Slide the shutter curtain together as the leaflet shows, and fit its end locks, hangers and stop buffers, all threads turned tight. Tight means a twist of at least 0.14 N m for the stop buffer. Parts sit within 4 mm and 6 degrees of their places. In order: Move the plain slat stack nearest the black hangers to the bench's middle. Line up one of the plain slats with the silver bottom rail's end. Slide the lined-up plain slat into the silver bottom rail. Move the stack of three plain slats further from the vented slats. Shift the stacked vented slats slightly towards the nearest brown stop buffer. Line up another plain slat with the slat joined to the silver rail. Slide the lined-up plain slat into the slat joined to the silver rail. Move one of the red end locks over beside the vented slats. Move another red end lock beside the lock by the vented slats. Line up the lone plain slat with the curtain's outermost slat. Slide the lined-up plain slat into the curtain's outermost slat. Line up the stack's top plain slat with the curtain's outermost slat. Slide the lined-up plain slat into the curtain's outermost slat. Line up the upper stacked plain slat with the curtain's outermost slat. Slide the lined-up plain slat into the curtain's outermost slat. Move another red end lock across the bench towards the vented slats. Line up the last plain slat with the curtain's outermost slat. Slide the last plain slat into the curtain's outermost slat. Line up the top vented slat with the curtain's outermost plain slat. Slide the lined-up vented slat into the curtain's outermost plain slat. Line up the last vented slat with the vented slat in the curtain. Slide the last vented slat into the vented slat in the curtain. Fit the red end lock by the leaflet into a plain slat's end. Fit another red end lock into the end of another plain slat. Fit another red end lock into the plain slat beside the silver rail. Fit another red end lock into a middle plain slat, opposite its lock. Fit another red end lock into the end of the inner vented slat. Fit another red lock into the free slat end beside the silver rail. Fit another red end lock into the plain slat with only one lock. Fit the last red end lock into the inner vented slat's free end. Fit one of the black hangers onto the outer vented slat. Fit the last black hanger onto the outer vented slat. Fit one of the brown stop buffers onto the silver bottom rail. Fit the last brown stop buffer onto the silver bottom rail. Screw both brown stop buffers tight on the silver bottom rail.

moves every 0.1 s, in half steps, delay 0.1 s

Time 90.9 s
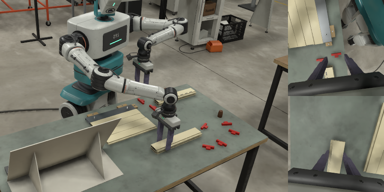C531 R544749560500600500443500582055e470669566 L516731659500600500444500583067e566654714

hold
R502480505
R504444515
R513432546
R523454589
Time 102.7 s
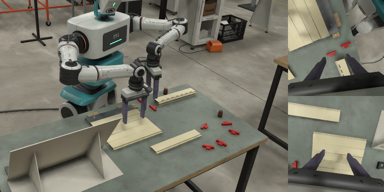C531 R507731586501600500417500444090e440658553 L537732647508600503471499596081e565654710

L613508433499544484500e494502477
L611508432499546484500e494504477
L612508431497546483500e492506471
L613506429497546483500
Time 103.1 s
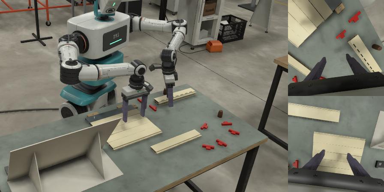C531 R507731586500600500417500444090e440658553 L562734632519598500504499600081e564655704

L612506431495546484500
L611508430492544485500
L609506429492544485500
L603508431492542485500
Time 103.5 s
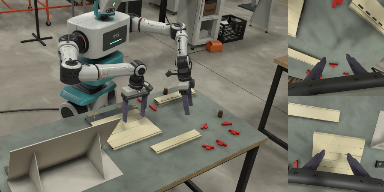C531 R507731586500600500417500444090e440658553 L586736617527596489537500593081e561660697

L580516446493532488500
L553522464494522490500e489522477
L527514482496512496500e495508488
L508504493
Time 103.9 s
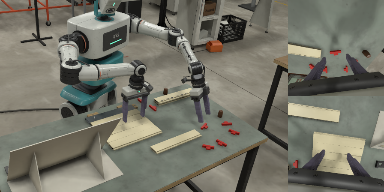C531 R507731586500600500417500444090e440658553 L601740607530593480556500583081e559664692

hold
hold
hold
hold
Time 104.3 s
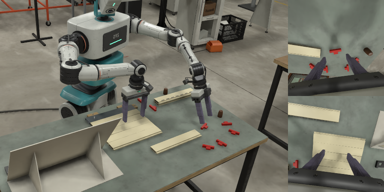C531 R507731586500600500417500444090e440658553 L601739607530593479557500582081e559664692

L502524501
L502550501
L500556500
L501544498499500497500
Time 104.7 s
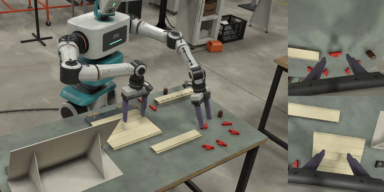C531 R507731586500600500417500444090e440658553 L601746607530593479557500582081e558667691

L498526499
hold
hold
L500500500500500500469
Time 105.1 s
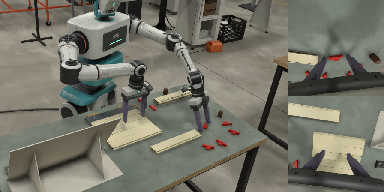C531 R507731586500600500417500444090e440658553 L601751607531593479557500582082e557671691

hold
hold
hold
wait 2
L500494500
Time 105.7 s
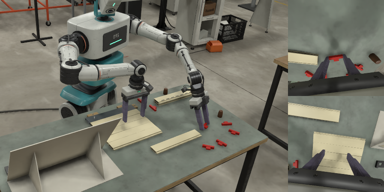C531 R507731586500600500417500444090e440658553 L601751607531593479557500582056e557671691

L500464500500498500494
L492434503500492500500
L461432521501468503500e511446514
L430448539501442503500
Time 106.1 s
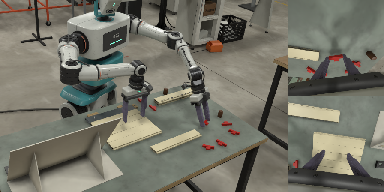C531 R507731586500600500417500444090e440658553 L600742608532592480552500585055e559663693

L408474551502424501500
L396492558502414501500
L388502560502408501500
L386504560502408501500e479494465
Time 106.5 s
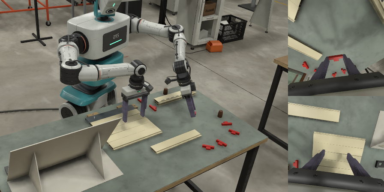C531 R507731586500600500417500444090e440658553 L579736619538593500497501600055e558658691

L401520551504422502500
L422536540504440502500
L451548523502462501500
L480548508500484500500
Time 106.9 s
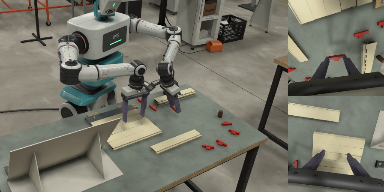C531 R507731586500600500417500444090e440658553 L560742629532593520447501585055e555662686

L495546502
L499540502
L500524500
hold
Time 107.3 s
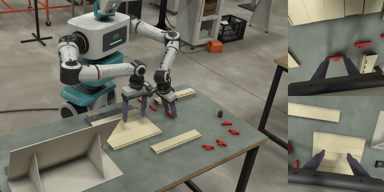C531 R507731586500600500417500444090e440658553 L559751629531593521444500583055e554667685

hold
hold
R523504480500530500492 L500502500500500500512
R546508460500562500500
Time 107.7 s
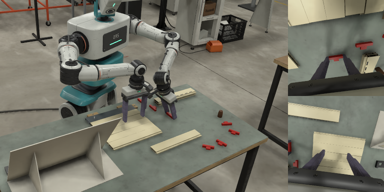C531 R509731585500600500413500451090e441658553 L559751629532593521444501583055e554667685

R562512446500582500500
R568514440500594500500
R571514437498598499500
R574514436498600499500e555502520 L500500500
